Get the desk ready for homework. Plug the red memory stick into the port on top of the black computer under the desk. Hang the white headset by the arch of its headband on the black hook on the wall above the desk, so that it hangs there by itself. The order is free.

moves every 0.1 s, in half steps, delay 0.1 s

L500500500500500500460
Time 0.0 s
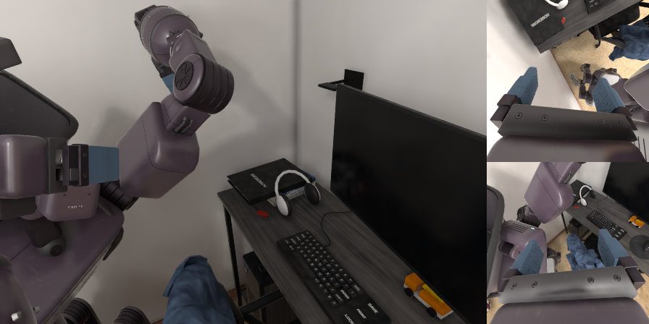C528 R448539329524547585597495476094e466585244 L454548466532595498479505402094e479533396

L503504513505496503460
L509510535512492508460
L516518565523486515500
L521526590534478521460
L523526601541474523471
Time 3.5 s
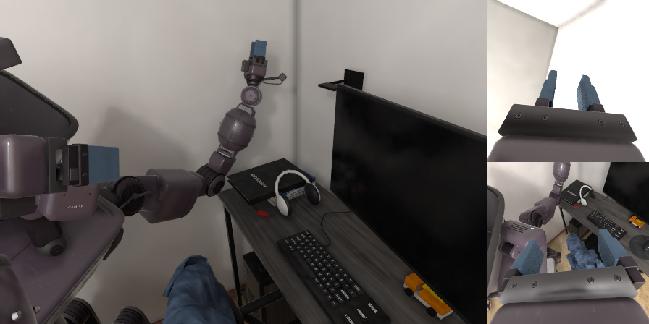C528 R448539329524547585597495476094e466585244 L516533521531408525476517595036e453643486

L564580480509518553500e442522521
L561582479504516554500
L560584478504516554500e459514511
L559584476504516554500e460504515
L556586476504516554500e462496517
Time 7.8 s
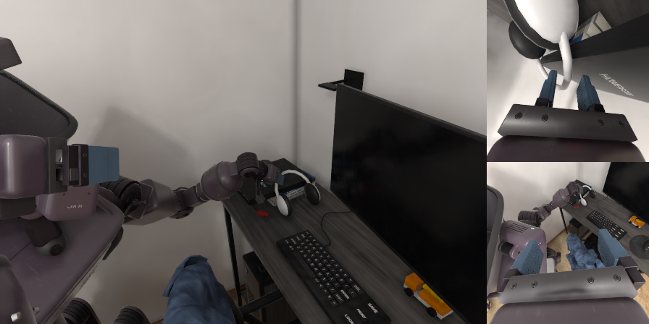C528 R448539329524547585597495476094e466585244 L521651489555568548421524557036e424666483

L507508505
L507508505
L505506503
hold
hold
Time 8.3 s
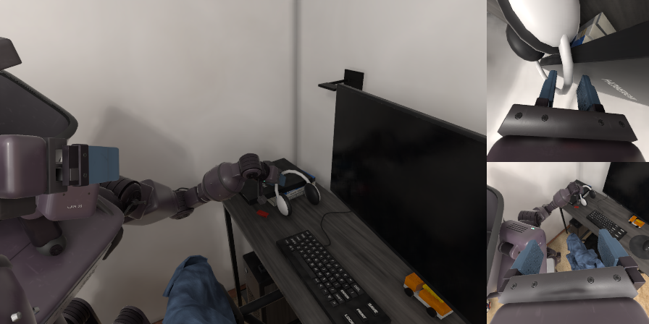C528 R448539329524547585597495476094e466585244 L522652490555568548421524557036e424666482

L501500502502498499464
hold
hold
L500500500
hold
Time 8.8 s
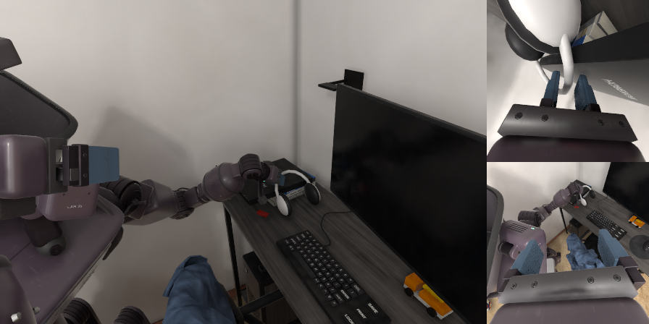C528 R448539329524547585597495476094e466585244 L522652490555568549421524556014e424666482

hold
hold
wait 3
L496478495
L494454490500502500500
L497422479502506499500
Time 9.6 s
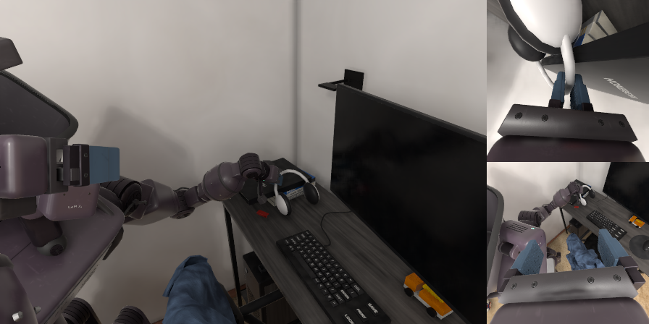C528 R448539329524547585597496476094e466585244 L522649490555568549421523557013e426664483

L498404467503512500500e541456523
L506394455508522501500e547444528
L511396448511530504500
L516398445514534504500e549432524
L513396444514534504500e535402538
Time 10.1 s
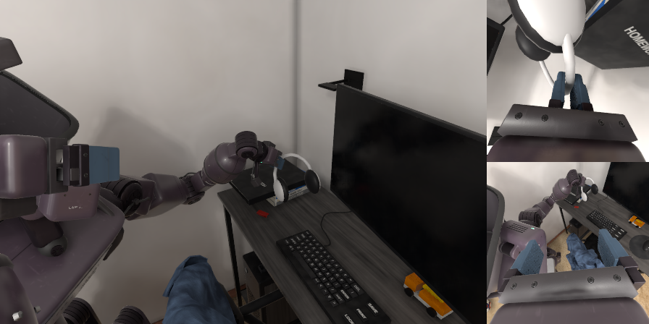C528 R448539329524547585597496476094e466585244 L524624478561568541434515574013e438649490

L511396446514532504500e520372551
L511396451514530504500e512356548
L511394457515526503500e519372528
L509390464517520501500e528392511
L505388475520516502500e531404500
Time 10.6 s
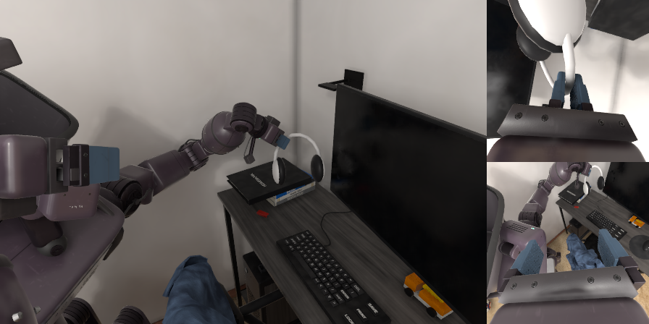C528 R448539329524547585597495476094e466585244 L526597466567566534454501589013e444617498

L505384485521512500500e521400497
L502382493521506497500
L498380501522500495500
L497384508525498495500
L498384513525496495500
